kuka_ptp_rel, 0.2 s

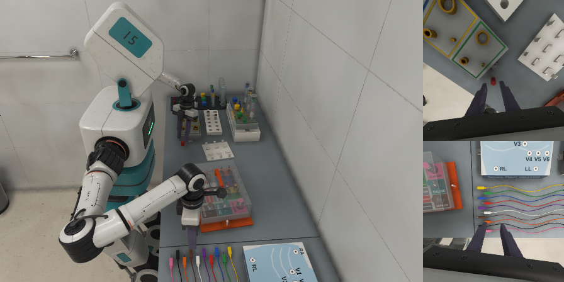R joints 131 84 -117 122 -79 99 -140, 340 -379 168, 0 0 -100, -2 -100 0, 39. L joints 79 103 -90 137 -84 80 -88, 228 348 51, -11 -18 -98, 85 -53 0, 37. Torso joints 341. Base. Camera 398 -1009 994, -1 82 -58, 100 3 2

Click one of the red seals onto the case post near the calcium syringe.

R: PTP_REL {A1 -0.01, A2 -0.05, A3 0.00, A4 -0.02, A5 0.01, A6 -0.01, A7 0.02}
L: PTP_REL {A1 -0.98, A2 -0.35, A3 -1.02, A4 -0.32, A5 -1.28, A6 -1.49, A7 -0.11}
